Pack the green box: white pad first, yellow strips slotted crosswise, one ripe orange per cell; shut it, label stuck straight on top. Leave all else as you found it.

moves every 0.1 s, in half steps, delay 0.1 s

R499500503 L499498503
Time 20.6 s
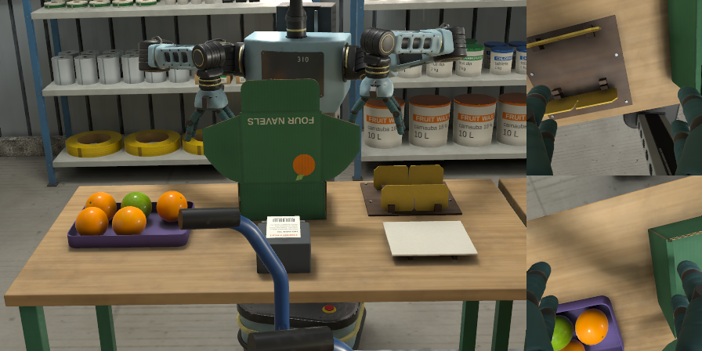C522 R458657720500600500597500475112t519434631i519566631m481566631r481434631e413613781 L566648703500600500403500525112t519566631i519434631m481434631r481566631e622605754

R502498504499498498500
R509498504499494494500
R522496509499484485500e496500504
R540492513500470473500e496500504
R559486520498458461500e490496512
R579474523494446447500e487498515
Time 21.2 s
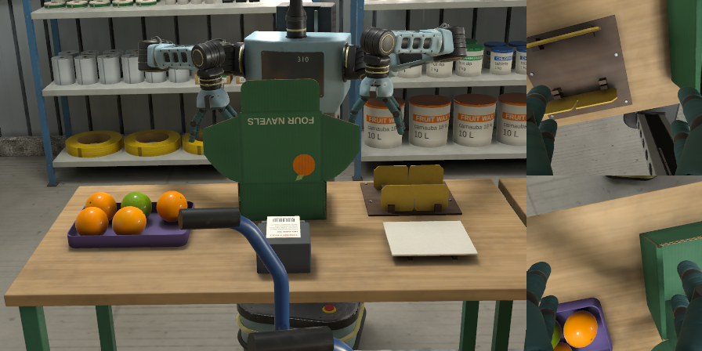C522 R462656721507600500598493483112t519434631i519566631m481566631r481434631e413613782 L566647703500600500403500525112t519566631i519434631m481434631r481566631e622605754

R595458529485438434500e483498520
R606438534477432422500e478502524
R612414536466432410500e476500528
R612386536453436401500e477496529
R604358529440446393500e473500536
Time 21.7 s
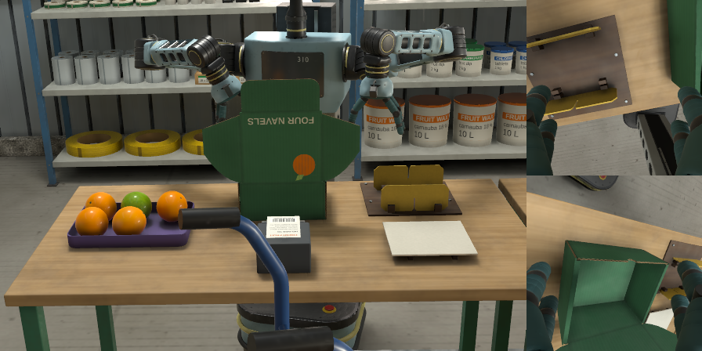C522 R483646726552586503582450528112t519434631i519566631m481566631r481434631e409613786 L566647703500600500403500525112t519566631i519434631m481434631r481566631e622605754

R586332520428462391500e472502538
R561314505420482393500e471504541
R528306488415504397500e472504543
R492310470418528407500e470506548
R456328453424552419500e474508546
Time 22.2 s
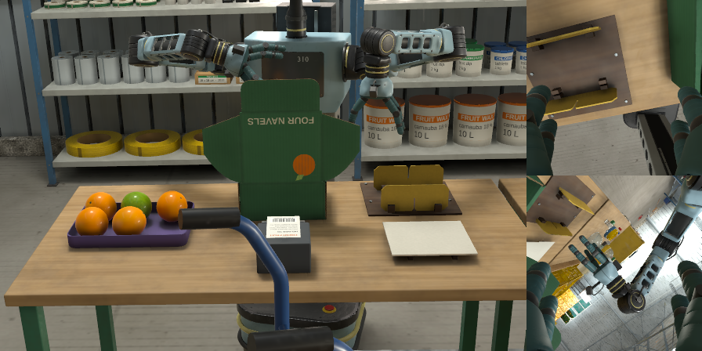C522 R501611729596526493522439576112t519434631i519566631m481566631r481434631e403612794 L566647703500600500403500525112t519566631i519434631m481434631r481566631e622605754

R427358438436570438500e473510549
R406398428451584460500e477510547
R393442428468588480500e478510549
R392488435485586501500e479512548
R398530448503578519500e484512544
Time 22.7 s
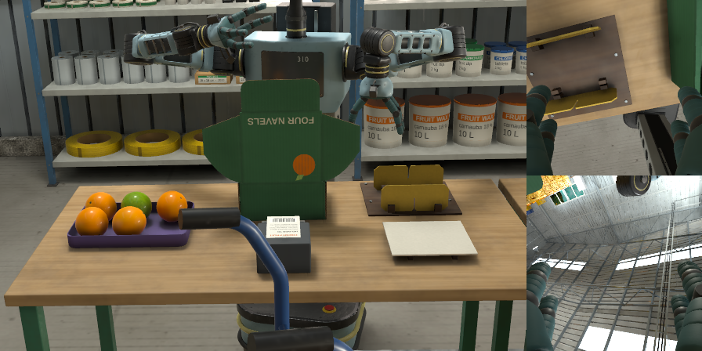C522 R487581716582474449542467584112t519434631i519566631m481566631r481434631e398613804 L566647703500600500403500525112t519566631i519434631m481434631r481566631e622605754

R412562466517566534500e484514544
R428584486524550544500e487508542
R448596508531532549500e488510539
R468600525532516551500
R483596538533502548500
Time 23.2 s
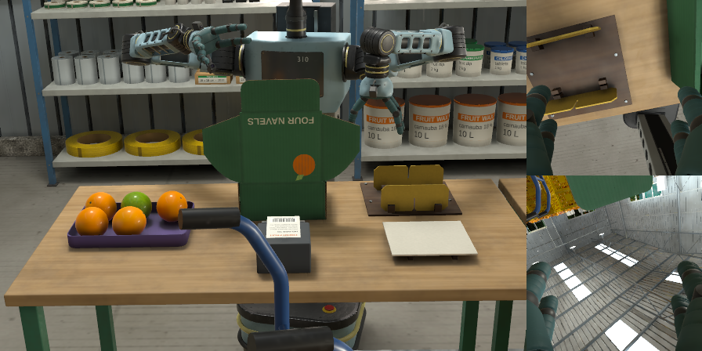C522 R468594708555495417580476554112t519434631i519566631m481566631r481434631e395615814 L565647703500600500403500525112t519566631i519434631m481434631r481566631e622605754

R494584546529494544500
R501570547525488537500
R504556543521486528500
R505540533514488520500
R504524522509492513500 L501500502
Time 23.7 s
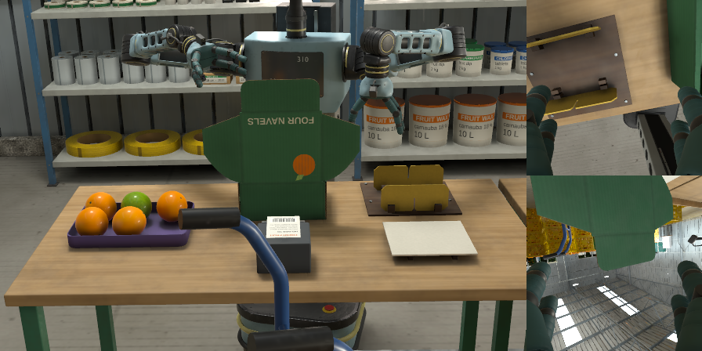C522 R466612716553528420584490553112t519434631i519566631m481566631r481434631e393617820 L565647703500600500403500525112t519566631i519434631m481434631r481566631e622605754

hold
R501502506
hold
hold
hold
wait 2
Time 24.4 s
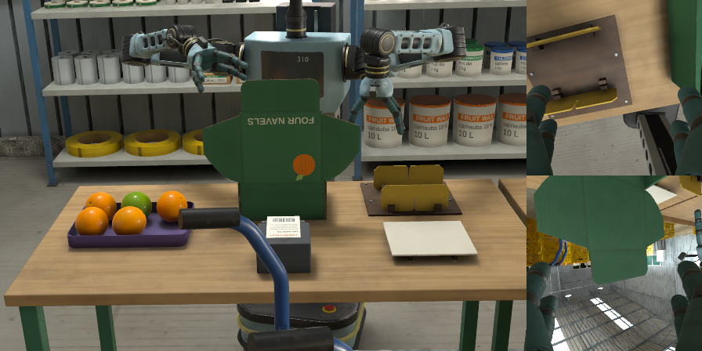C522 R466615719554534423583493556112t519434631i519566631m481566631r481434631e393617821 L566648703500600500403500525112t519566631i519434631m481434631r481566631e622605754

R502498504
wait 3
R499498503 B500501500
B500509503
B500523508
B500537512
B500548515
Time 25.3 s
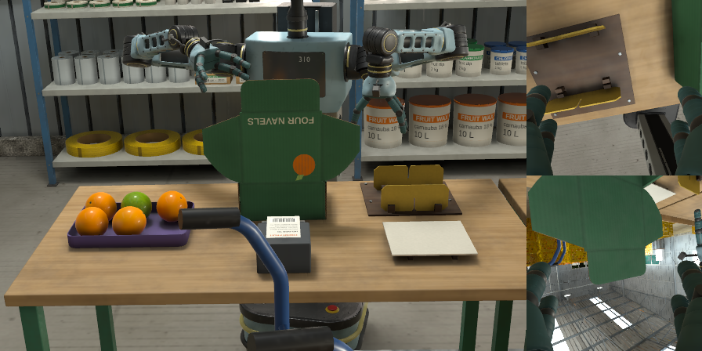C522 R470615718555534424582492556112t519434631i519566631m481566631r481434631e398617818 L569647703501600500403501524112t519566631i519434631m481434631r481566631e627605754

B499554518
B499555518
B499551517
B500543514
B500532511
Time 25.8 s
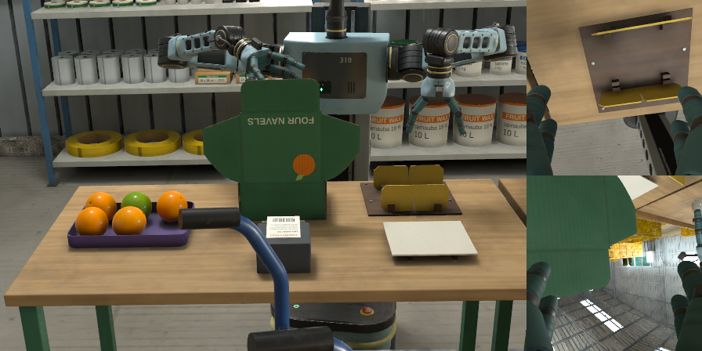C522 R507615708560534428579493562112t519434631i519566631m481566631r481434631e426617804 L607648700500600500402500518112t519566631i519434631m481434631r481566631e659605754

B500517506
hold
hold
hold
hold
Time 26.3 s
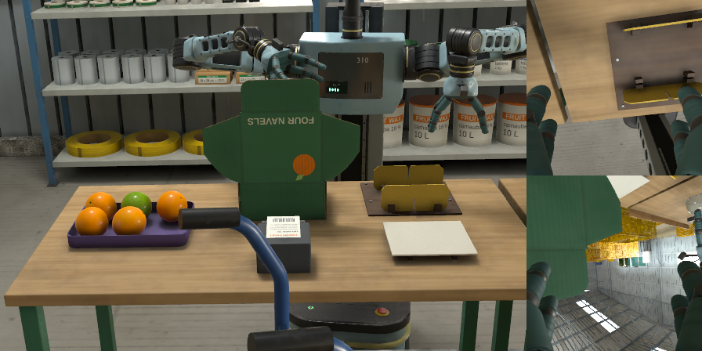C522 R517615706561534429577493563112t519434631i519566631m481566631r481434631e435617801 L617647699500600500401500516112t519566631i519434631m481434631r481566631e669605755

hold
hold
hold
hold
R470522517505486515500t500506500i500494500m500494500r500506500 L503520474496490518500t500494500i500506500m500506500r500494500
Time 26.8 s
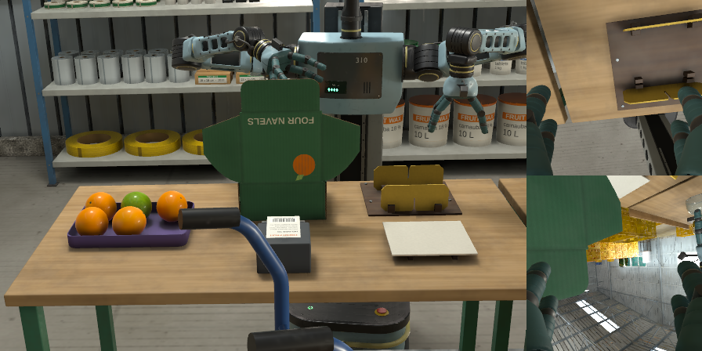C522 R518615705561534429577493563112t519434631i519566631m481566631r481434631e435617800 L618648699500600500401500516112t519566631i519434631m481434631r481566631e669605755

R447544533513472531500t500512500i500488500m500488500r500512500 L510544444494478537500t500488500i500512500m500512500r500488500
R429562546517462543500t500511500i500488500m500488500r500511500 L514562421492470551500t500488500i500512500m500512500r500488500
R423566552519456547500t500511500i500489500m500489500r500511500 L517568413490466556500t500489500i500511500m500511500r500489500
R421566553520454548500t500511500i500489500m500489500r500511500 L517570413488466557500t500489500i500511500m500511500r500489500
R421568553520454548500t500511500i500489500m500489500r500511500 L515570414487466558500t500489500i500511500m500511500r500489500
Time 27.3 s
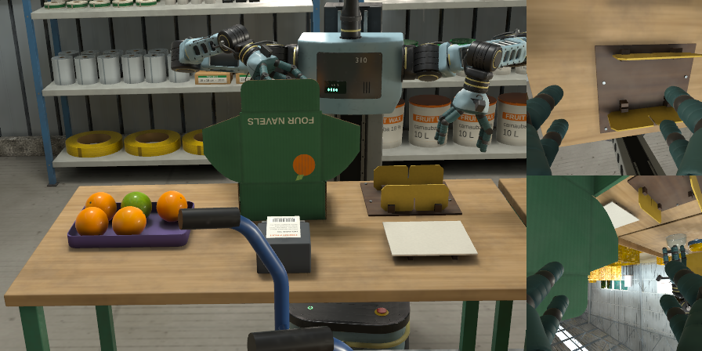C522 R507624712564552443565502576090t519447631i519553631m481553631r481446631e434620805 L618656688476597496403476502089t519552631i519447631m481447631r481553631e672612755

R421568553520456548500t500511500i500489500m500489500r500511500 L514570412487466558500t500489500i500511500m500511500r500489500
R421568553522456549500t500511500i500489500m500489500r500510500 L514570412487464558500t500489500i500511500m500511500r500489500
R421570553522456549500t500511500i500489500m500489500r500511500 L516570411487464558500t500489500i500511500m500511500r500489500
R420570551521456550500t500512500i500489500m500489500r500511500 L517570413488464557500t500488500i500511500m500511500r500489500
R420570551521456550500t500512500i500488500m500488500r500511500 L514568417488466553500t500488500i500512500m500512500r500488500
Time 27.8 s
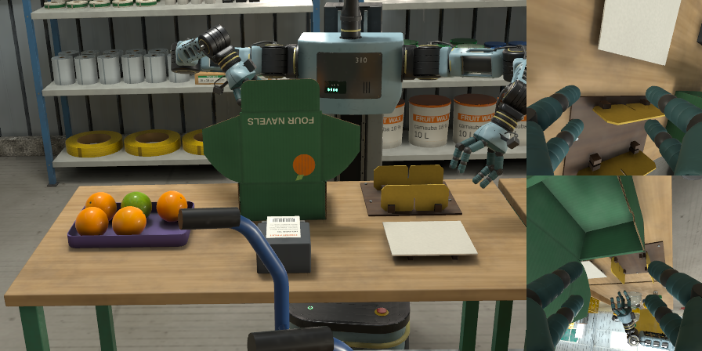C522 R490639723555579472536508593056t519465631i519537632m481537632r481462632e433621806 L620671669441578479423438484056t519535631i519463632m481463632r481537631e673622754

R422568550521458550500t500513499i500488499m500488499r500512499 L509564424488468548500t500487500i500512500m500512500r500488500
R433560545519462542500t500506499i500487499m500487499r500513499 L505552442491476536500t500494500i500513500m500513500r500487500
R447546537515470535500t500505500i500494500m500494500r500506500e502494495 L501540462494484523500t500495499i500506499m500506499r500494499
R466528526509482522500i500495500m500495500r500505500 L497526477496490513500t500498499i500503499m500503499r500497499
R482514513t500503499i500496499m500496499r500504499 L493520486496492509500t500494499i500506498m500506498r500494498
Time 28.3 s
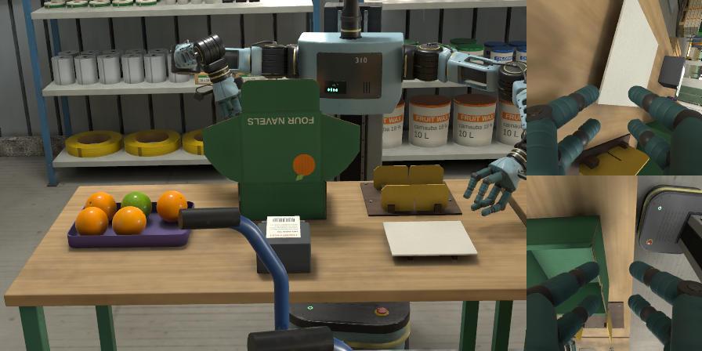C522 R475653733532595496506502600025t519480631i519521631m481521631r481478631e433622805 L621683654426555462450417476025t519520631i519479631m481479631r481521631e668633749

R494504505503496505500t500509497i500486495m500486495r500514495 L491516491t500499500i500503500m500503500r500497500
Rt500500501i500499500m500499500r500502500 L490516494t500496499i500508498m500508498r500492498
Rt500498501 L490514494t500502501i500500501m500500501r500500501
L490512494
L488512495i500497501m500497501r500503501
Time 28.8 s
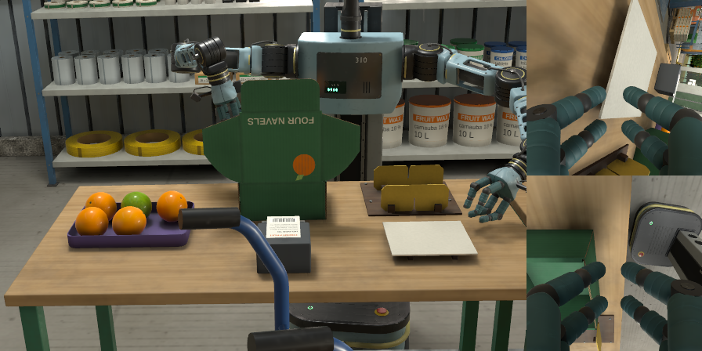C522 R473655734526596500501500600016t519484631i519515630m481515630r481485630e434621805 L620687651425552459455414475014t519516630i519485630m481485630r481515630e666636747

L489512496t500501500
L489512496
L489512496e487504487
Le489500487
R499500503
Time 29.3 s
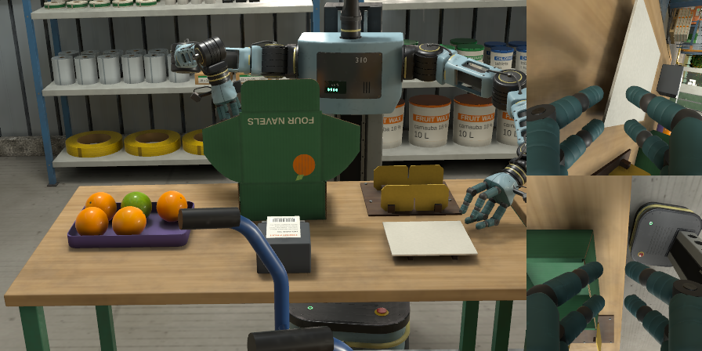C522 R473655734526596500501500600019t519482631i519518631m481518631r481483631e434621805 L617690650425552459455414475020t519518631i519482631m481482631r481518631e664637745

hold
hold
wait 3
L500498504
hold
hold
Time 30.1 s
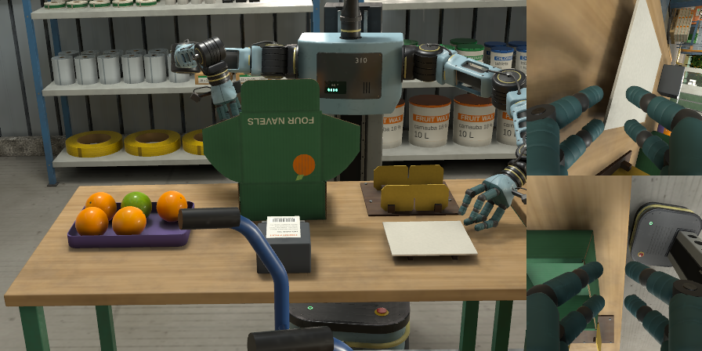C522 R472655734526596500502500600019t519482631i519518631m481518631r481483631e434621805 L617690650425552459454414475020t519518631i519482631m481482631r481518631e664637745

hold
hold
L491506496501500502500
L481514489
L471516483
L468514480
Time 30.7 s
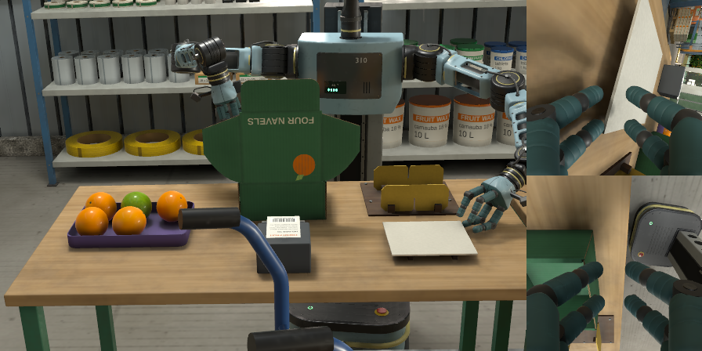C522 R473655734526596500502500600019t519482631i519518631m481518631r481483631e434621805 L615692649425551459455414475020t519518631i519482631m481482631r481518631e662637744

L465506479
L466502481
L476500487
hold
hold
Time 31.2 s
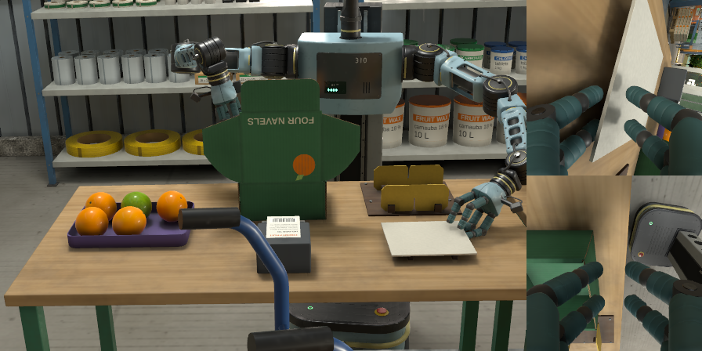C522 R472655734526596500502500600019t519482631i519518631m481518631r481483631e434621805 L609693644425551459455414475020t519518631i519482631m481482631r481518631e656639740

L499498503
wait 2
Lt500495500i500505500m500505500r500495500
hold
Lt500495500i500505500m500505500r500495500
Lt500495500i500505500m500505500r500495500
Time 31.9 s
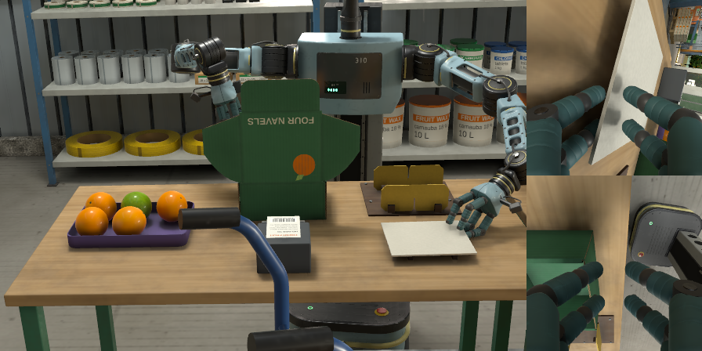C522 R472655734526596500502500600019t519482631i519518631m481518631r481483631e434621805 L608693644425551459455414475013t519515631i519485631m481485631r481515631e656640739

Lt500495500i500505500m500505500r500495500
Lt500495500i500505500m500505500r500495500
Lt500499500i500501500m500503500r500495500
Lt500497498i500505498m500505498r500496498
Lt500493496i500511495m500511495r500490495
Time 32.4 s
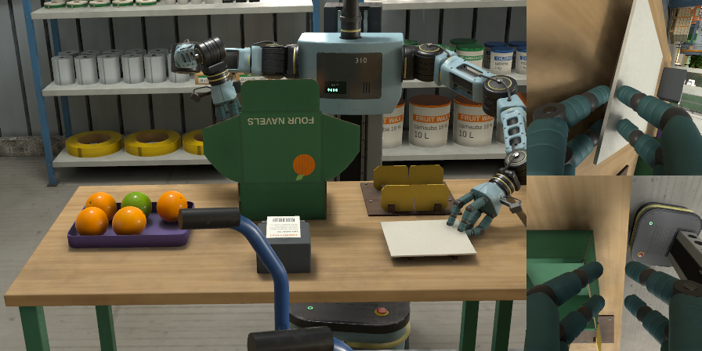C522 R472655734526596500502500600019t519482631i519518631m481518631r481483631e434621805 L608693644425551459455414475004t519510632i519489632m481489632r481510632e656640739

Lt500489495i500517492m500517492r500485492
Lm500516492
hold
hold
L500486504489502510500
L501472506479502521500
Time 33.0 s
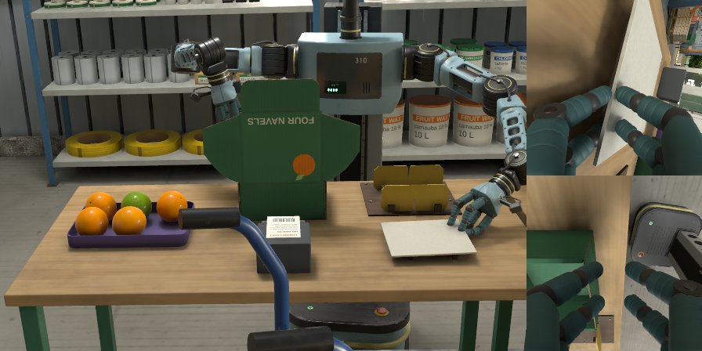C522 R472655734526596500502500600019t519482631i519518631m481518631r481483631e434621805 L608693644424551459456414476001t519508630i519491631m481491631r481508630e656640739

L500462509472504529500
L504458512469504531500
L504450516471506532500
L504442522474506533500i500512494m500512494
L503426541484512530500
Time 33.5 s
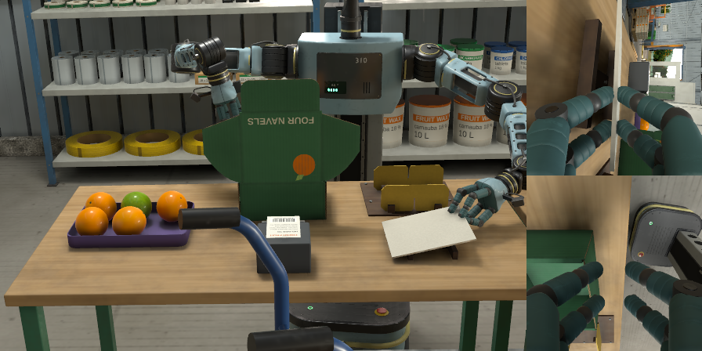C522 R473655734526596500502500600019t519482631i519518631m481518631r481483631e434621805 L608684646415526454474404494000t519509631i519494630m481493629r481508631e660644744

L503414561492518529500
L499418583497524521500
L494434599501528515500
L487454614500532509500i500511495m500511495r500485492e547474550
L481468623501534506500e543470546
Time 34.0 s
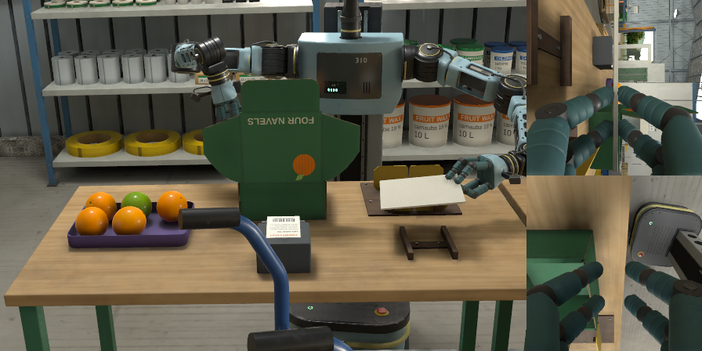C522 R473655734526596500502500600019t519482631i519518631m481518631r481483631e434621805 L608669661407509465490401501000t519509631i519494630m481494629r481508631e669643752

L476478626501534502500
L471482626500532500500
L461480620499528498500
L450480610499524498500
L434478596499516494500
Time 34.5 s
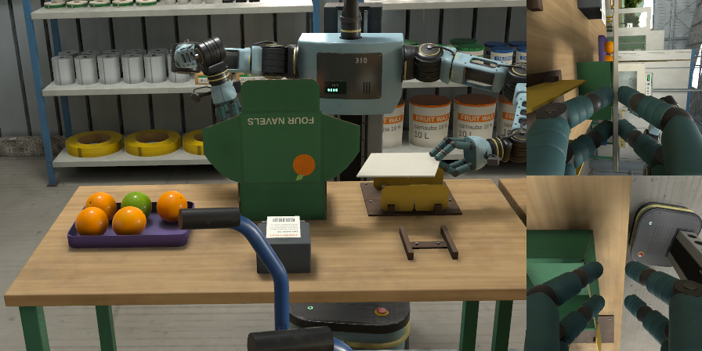C522 R473655734526596500501500600019t519482631i519518631m481518631r481483631e434621805 L602664687401508485491400504000t519509631i519494630m481494629r481508631e678637763

L418476586498510492500
L402474573497504490500
L391474563495498489500t500489495i500510495m500510496r500484492
L383472556494494487500
L379470549495490485500
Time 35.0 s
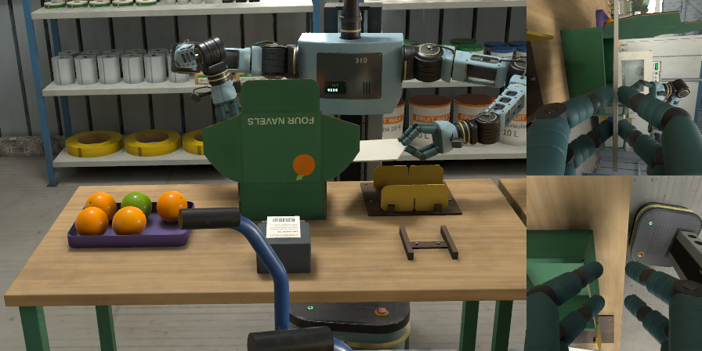C522 R473655734526596500502500600019t519482631i519518631m481518631r481483631e434621804 L583659703402515489485401506000t519508631i519493630m481493630r481508631e681634769

L377468544494486483500
L379466536493484481500e472470440
L402468527494484483500e470456439
Re500500500 L428472516494488487500e469442446
L445478512496490491500e465428453
